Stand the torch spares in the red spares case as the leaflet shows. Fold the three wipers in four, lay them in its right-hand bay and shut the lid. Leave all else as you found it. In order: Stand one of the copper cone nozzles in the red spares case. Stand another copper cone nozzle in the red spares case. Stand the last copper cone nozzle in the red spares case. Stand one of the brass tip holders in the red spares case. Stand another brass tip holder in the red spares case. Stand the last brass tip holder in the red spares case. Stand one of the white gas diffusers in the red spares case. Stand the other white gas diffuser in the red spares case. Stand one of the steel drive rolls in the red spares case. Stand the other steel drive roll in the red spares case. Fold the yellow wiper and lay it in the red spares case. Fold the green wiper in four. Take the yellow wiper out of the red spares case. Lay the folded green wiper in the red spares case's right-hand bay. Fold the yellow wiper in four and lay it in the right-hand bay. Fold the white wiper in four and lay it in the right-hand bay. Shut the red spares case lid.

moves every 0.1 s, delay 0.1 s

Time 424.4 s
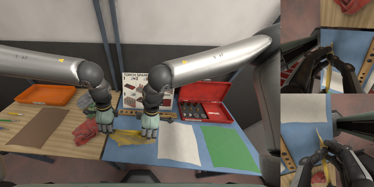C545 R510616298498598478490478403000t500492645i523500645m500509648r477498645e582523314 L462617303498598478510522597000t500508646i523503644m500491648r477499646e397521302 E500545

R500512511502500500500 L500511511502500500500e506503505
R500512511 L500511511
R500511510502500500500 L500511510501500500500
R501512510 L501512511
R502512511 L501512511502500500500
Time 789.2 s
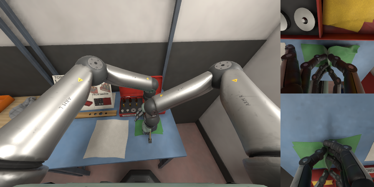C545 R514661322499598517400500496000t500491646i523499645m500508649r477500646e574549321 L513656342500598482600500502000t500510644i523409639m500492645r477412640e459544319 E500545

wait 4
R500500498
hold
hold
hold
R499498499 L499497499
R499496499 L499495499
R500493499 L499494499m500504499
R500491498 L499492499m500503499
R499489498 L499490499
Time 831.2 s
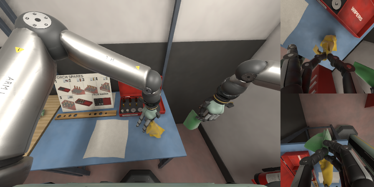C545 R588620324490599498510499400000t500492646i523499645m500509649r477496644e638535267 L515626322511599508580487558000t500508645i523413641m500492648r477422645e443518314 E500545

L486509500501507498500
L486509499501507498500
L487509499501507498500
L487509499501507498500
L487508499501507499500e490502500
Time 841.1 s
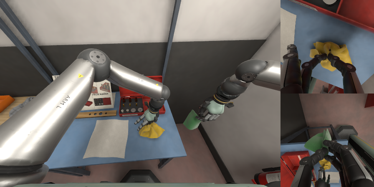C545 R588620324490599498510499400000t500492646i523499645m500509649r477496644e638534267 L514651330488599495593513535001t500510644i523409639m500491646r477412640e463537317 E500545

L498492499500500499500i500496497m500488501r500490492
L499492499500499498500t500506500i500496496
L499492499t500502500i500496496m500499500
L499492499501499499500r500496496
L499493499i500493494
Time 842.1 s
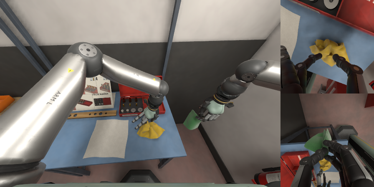C545 R588620324490599498509499400000t500492646i523499645m500509649r477496644e638534267 L514645330491599496593510536028t500524645i523398629m500479646r477402633e460533317 E500545

R496498499500499500500 L499497499500499500500
R493497499500497501500 L499494500499498499500
R490496499501496501500 L500491501498498498500
R488495500501495501500 L500489501498497498500
R485494500500494501500 L500487501497496498500
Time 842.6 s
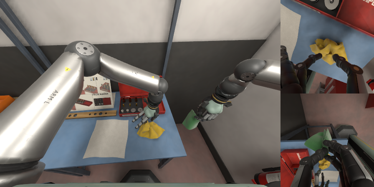C545 R585619324489599498515500401000t500492646i523499645m500509649r477496644e637533269 L514642330493600493591509539028t500524645i523398629m500479646r477402633e458532318 E500545

R482493500500493501500 L501485502497495497500
R479493501500492501500 L501482503496495496500
R477494500500492501500 L502480503495494496500
R477494500500492501500 L502481504495494496500
R478494501500492501500 L503481504496494496500
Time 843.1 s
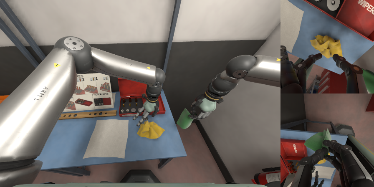C545 R574616325487599496529500404000t500492646i523499645m500509649r477496644e633529275 L516632332501599485587507548028t500524645i523398629m500479646r477402633e452529318 E500545

R481495501500491501500e488490514 L503481504496494496500
R483496500500490501500 L504482504495493496500
R482497500500489501500 L504484504495493495500
R481497500499489501500 L504486504496493495500
R480497501499490501500 L504487504497493495500
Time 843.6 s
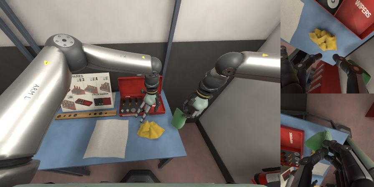C545 R564614325487599493547500412000t500492646i523499645m500509649r477496644e627525282 L519623335511597478581504558028t500524645i523398629m500479646r477402633e447529318 E500545

R479497501500490501500 L504488504497493495500
R479497501500489501500 L505488504496493495500
R479498500500489501500 L505488504496493496500
R480498500500490501500 L505489505497493496500
R480497501500490500500e482491515 L506489505497494495500
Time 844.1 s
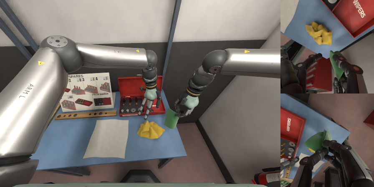C545 R553613326487599490564500423000t500492646i523499645m500509649r477496644e620522290 L523617338522594474573502569028t500524645i523398629m500479646r477402633e443530318 E500545

R481497501500490500500e481491514 L505490504497494495500
R482498500500491501500 L504491504497494496500
R485498500500493501500 L504492503498495497500
R488498500500494500500 L504493502498496497500
R491498499500496500500 L502495501499497497500
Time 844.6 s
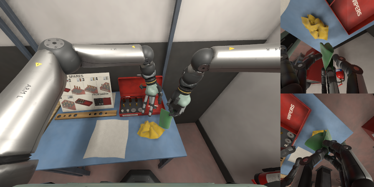C545 R545612327489599488575500434000t500492646i523499645m500509649r477496644e612519295 L526612341531591472565501576028t500524645i523398629m500479646r477402633e441532319 E500545

R493498499500497500500 L501496500499498498500
R495499499
hold
L499499499
hold
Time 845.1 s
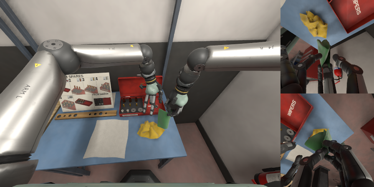C545 R543612327489599487577500436000t500492646i523499645m500509649r477496644e611518296 L527612341533590472564500577028t500524645i523398629m500479646r477402633e440532319 E500545

hold
hold
hold
hold
hold
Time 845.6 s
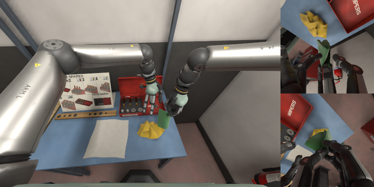C545 R543612327489599487577500436000t500492646i523499645m500509649r477496644e611518296 L526612341533590472564500577028t500524645i523398629m500479646r477402633e440532319 E500545

hold
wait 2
R499499499
hold
L499500498
L500502497
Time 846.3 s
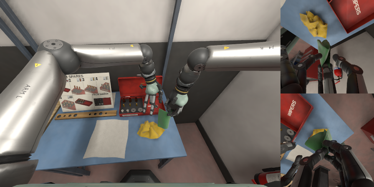C545 R543612327489599487577500436000t500492646i523499645m500509649r477496644e611518296 L526612341533590472564500577028t500524645i523398629m500479646r477402633e440532319 E500545

L501504496500502499500
L502507495499503499500
L503509495499504499500
L504510494500504499500
L503510494500504499500
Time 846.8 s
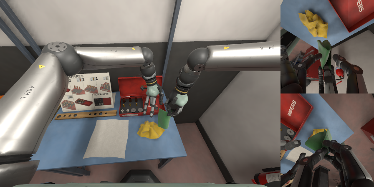C545 R543612327489599487577500436000t500492646i523499645m500509649r477496644e611518296 L528615339533589469568500573028t500524645i523398629m500479646r477402633e442535320 E500545

L503510494499504499500
L503509494499503499500
L502507495500503499500
L501505496
L500502498500501500500
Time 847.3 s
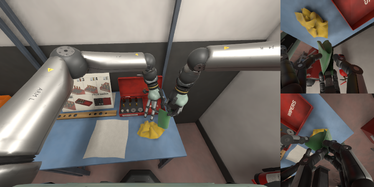C545 R543612327489599487577500436000t500492646i523499645m500509649r477496644e611518296 L530621337532588466572500569028t500524645i523398629m500479646r477402633e445537320 E500545

hold
L499499499
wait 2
L499499498
L499500498t500496500m500503500
L500501498t500495500m500504500
hold
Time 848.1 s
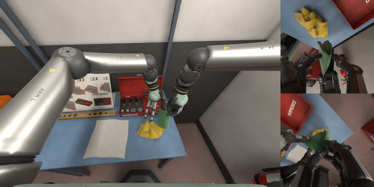C545 R543612327489599487577500436000t500492646i523499645m500509649r477496644e611518296 L531621337532588466573500569024t500522645i523398629m500480646r477402633e445538320 E500545

Lt500495500m500504500
Lt500495500m500504500
Lt500495500m500504500
Lt500495500m500504500
Lt500495500m500504500
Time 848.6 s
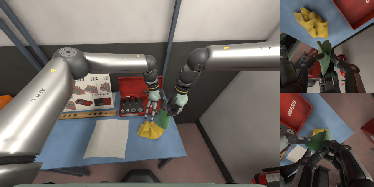C545 R543612327489599487577500436000t500492646i523499645m500509649r477496644e611518296 L531622337532588466573500569012t500515645i523398629m500486646r477402633e445538320 E500545

Lt500495500m500504500
Lt500495500m500504500
Lt500495500m500504500
Lt500495500m500504500
Lt500495500m500504500
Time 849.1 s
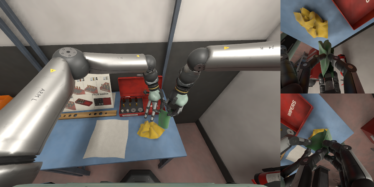C545 R543612327489599487577500436000t500492646i523499645m500509649r477496644e611518296 L531622337532588466573500569002t500509645i523398629m500490647r477402633e445538320 E500545

Lt500495500m500505500
Lt500494499m500506499
Lt500493499m500508499
Lt500494497i500501501m500509496r500496497
Lt500490495i500505504m500515493r500499499
Lt500486493i500506505m500521490r500503502
Li500506505r500507505
Li500506505m500520491r500506505
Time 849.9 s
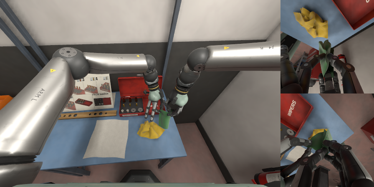C545 R543612327489599487577500436000t500492646i523499645m500509649r477496644e611518296 L531622337532588466573500569000t500508646i523402633m500490648r477402633e445538320 E500545

Li500506505r500507505
Li500507505r500507504
Li500507504r500506504
Li500504503r500507504
Li500505503r500507504
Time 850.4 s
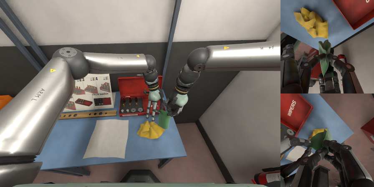C545 R543612327489599487577500436000t500492646i523499645m500509649r477496644e611518296 L531622337532588466573500569000t500508646i523412640m500490648r477412640e445538320 E500545

Li500506503r500506503
Li500502501r500504502
Li500502501r500504502
Li500503502r500504502
Li500503502
Li500502501
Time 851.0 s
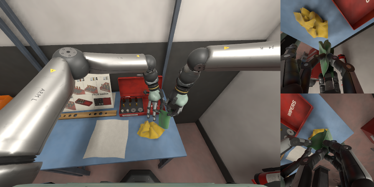C545 R543612327489599487577500436000t500492646i523499645m500509649r477496644e611518296 L531622337532588466573500569000t500508646i523417643m500490648r477421645e445538320 E500545

hold
Li500499499
Li500501500
R499499499500501500500 L498499499500498500500
R499499500500502500500 L497498499500497500500i500502501
R498500501500503500500 L495498499500496500500i500503501
R498500501500504500500 L495498500500495500500
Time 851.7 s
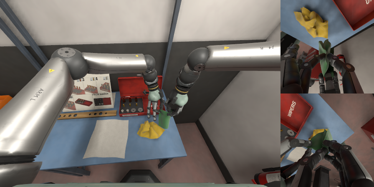C545 R543612328488599487575500434000t500492646i523499645m500509649r477496644e611519296 L530621337533588467570500571000t500508646i523420644m500490648r477422645e443538320 E500545

R498500501500505500500 L494498500501494500500
R498500502500505500500 L494497500501493501500
R497501502500506500500 L493496500501492501500
R497501502500507500500 L493496500501492501500
R498501503500508500500 L493497500501491501500
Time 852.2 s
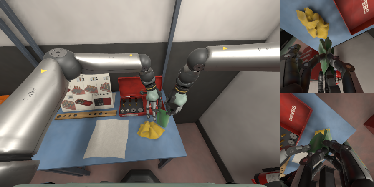C545 R542613329487598488567500426000t500492646i523499645m500509649r477496644e611520297 L527620338536589473560500580000t500508646i523422645m500490648r477422645e437539320 E500545

R498501503500508500500 L493497500501490502500
R498501503500508500500 L493496499501490502500
R498501503500508500500 L493496499501491502500
R497501503500508500500 L493496499501491503500e494496499
R497501503500508500500 L494496499501490503500e496496499
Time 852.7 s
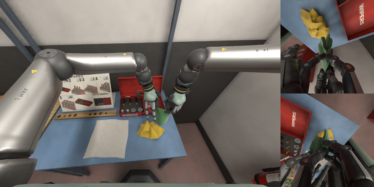C545 R542614332485598490555500417000t500492646i523499645m500509649r477496644e611522298 L524619338536591482544500590000t500508646i523422645m500490648r477422645e431538320 E500545

R498501503500508499500 L495496498501490502500e496498499
R498501503500508499500 L495497498502491503500e497497499
R497501503500508500500 L495496499502491503500
R497501503501508500500 L496496498501491503500
R498501503501508500500 L496496498501491504500
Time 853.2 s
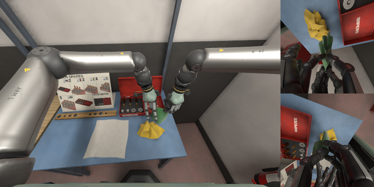C545 R541616334484598493542500409000t500492646i523499645m500509649r477496644e611523299 L522617338534594490527500596000t500508646i523422645m500490648r477422645e429537319 E500545

R498501503500508500500 L496496498501491504500
R498501503500508500500 L496497497501491504500
R497501503500509500500 L496498497501491504500
R497501503500509500500 L497498498500491504500
R498500502500508500500e497498501 L497498498500491504500
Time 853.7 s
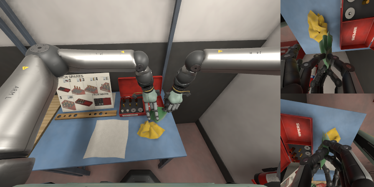C545 R540617336483598495526500404000t500492646i523499645m500509649r477496644e611525299 L520616338527596497510501600000t500508646i523422645m500490648r477422645e431535319 E500545

R498500502500507500500 L497498498501492504500
R498501502500507500500 L497498497501493504500
R498501502500506500500 L498498498500493504500
R498500502501505500500 L498499498500494503500
R498500502501505500500 L498499498500495503500
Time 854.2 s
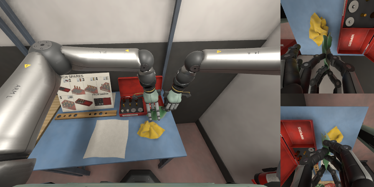C545 R539617338482598497514500401000t500492646i523499645m500509649r477496644e611524299 L519616337521598500496500600000t500508646i523422645m500490648r477422645e434533319 E500545

R498500501500504500500 L498499498500496502500
R498500500500503499500 L498499499500497502500e505494499
L498499499500498501500e504492498
R499499499500501500500
hold
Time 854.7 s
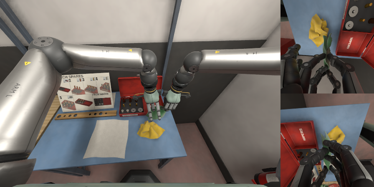C545 R539617339483598498510500400000t500493646i523499645m500509650r477497645e610525300 L519616337518598501491500600000t500508646i523422645m500490648r477422645e436530318 E500545

hold
hold
hold
hold
L499499498
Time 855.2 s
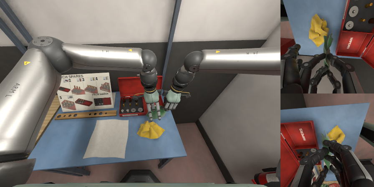C545 R539617339482598498509500400000t500493646i523499645m500509650r477497645e610525300 L519615337518598501491500600000t500508646i523422645m500490648r477422645e436530318 E500545

hold
hold
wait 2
R500500502 L499504502
R501500505 L500508505
R501502506 L500509506
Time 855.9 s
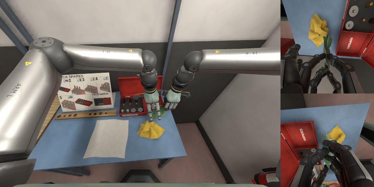C545 R539617340482598498509500400000t500493646i523499645m500509650r477497645e610525300 L519617339518598501491500600000t500508646i523422645m500490648r477422645e437531319 E500545

R500505506 L500507505
R500506505 L499506504
R500506504 L499506505
R500506504 L500506505
R500507505 L500507504
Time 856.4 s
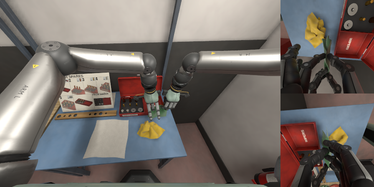C545 R540621344483598498509500400000t500493645i523499645m500510650r477497645e609527302 L519621342518598501491501600000t500508646i523422645m500490648r477422645e439534319 E500545

R499508505 L499508504501499500500
R499508504 L499508504
R500509503 L499509502500500500500
R500511502 L499511501
R500512501499500499500 L499512502499500500500
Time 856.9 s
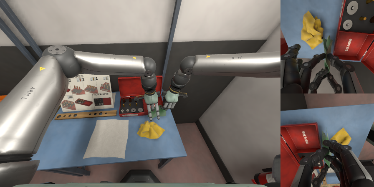C545 R540627346482598498509500400000t500493645i523499645m500510650r477497645e608530304 L519627344517598501491500600000t500508646i523422645m500490648r477422645e440537320 E500545

R500512502498500499500 L499512502498500500500
R499510504497500500500 L499510503497500500500
R498507505497500500500 L498507505496500499500
R498504509496500499500 L498504509495500499500
R498503513494500499500 L497503513494500499500
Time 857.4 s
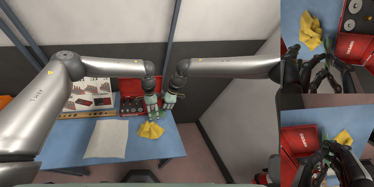C545 R540632349483598492510493401000t500493645i523499645m500510650r477498645e603533308 L519632347518598495491507599000t500508646i523422645m500490648r477422645e442541321 E500545

R498503515493500499500 L497503515494500499500
R498503515495501499500 L498503515495500500500
R498504514496501500500 L498504514496500500500
R499505513497500500500 L498505513497500500500
R498506513497500499500 L497506513497500500500
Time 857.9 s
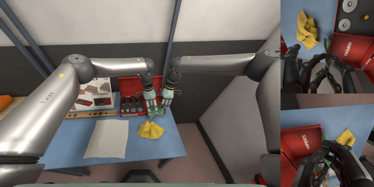C545 R539634358484597482509483402000t500493645i523499645m500510650r477498645e592535314 L519635356519597485491517598000t500508646i523422645m500490648r477422645e449544321 E500545

R498507513498500499500 L497506513498500499500
R498508513498500500500 L497507512498500499500
R498507513499500500500 L497508512
R499507513 L498507512
R499507512 L498506512
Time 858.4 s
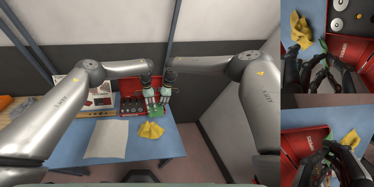C545 R538639365484596478509480403000t500493645i523499645m500510650r477498645e582539318 L518639363519596481491521597000t500508646i523422645m500490648r477422645e458548320 E500545

R498507512 L498506512
R498507512501500499500 L498507511501500500500
R498507511502500499500 L498507510502500500500
R498506511503500500500 L497507510503500500500
R499506510503500500500 L497506510503500500500
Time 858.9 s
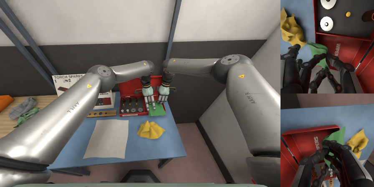C545 R537643373485597480509482402000t500493645i523499645m500510650r477498645e575543320 L517644371519597484491518598000t500508646i523422645m500490648r477422645e466552318 E500545

R499506509503500500500 L498506509503499501500
R499506509504500500500 L498506508504500501500
R499507509504500500500 L498506507504500500500
R498506508503500500500 L497506507503500500500
R498506507503500500500 L497506507503500500500
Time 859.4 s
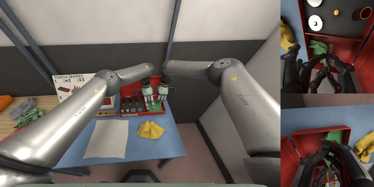C545 R537648379484598486510487401000t500493645i523499645m500510650r477498645e572547321 L517648377518598489491513599000t500508646i523422645m500490648r477422645e471556317 E500545

R499505507503501500500 L498505506503500500500
R499506507503501501500 L498505506503500500500
R499506506503500501500 L498505505504500500500
R499505506503500500500 L498505504504500500500
R498504506504500500500 L497505504503500500500
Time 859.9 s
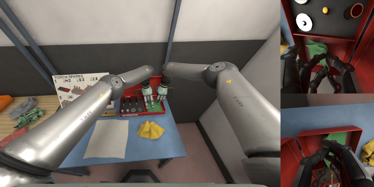C545 R537651383483598491509492401000t500493645i523499645m500510650r477498645e571550321 L516651381518598495491507599000t500508646i523422645m500490648r477422645e472560316 E500545

R498505505504500500500 L497505504503500500500
R499505504503500500500 L498504504503499500500
R499505504503500500500 L498505503503499500500
R499504504503500500500 L498505503504500500500
R499504504503500500500 L497504503
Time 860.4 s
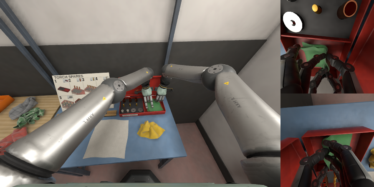C545 R536654387483598497509498400000t500493645i523499645m500510650r477498645e571552322 L516655385517598500490502600000t500508646i523422645m500490648r477422645e474563315 E500545

L497501500502500500500
R499500499
hold
hold
L498499497
hold
